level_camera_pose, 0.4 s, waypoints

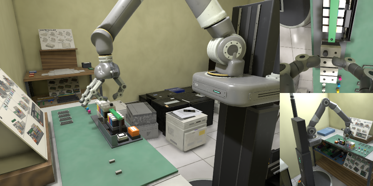R -145 267 827, 3 100 2, -89 4 -45, 23, tips 0 -25 158, 30 124 157, 0 22 160, -30 124 157. Camera 394, -1 28 96, 100 3 0
R464567457503600502411504455023t500500500i500500500m500500500r500500500

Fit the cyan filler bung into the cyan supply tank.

R455566466503600502411504455023
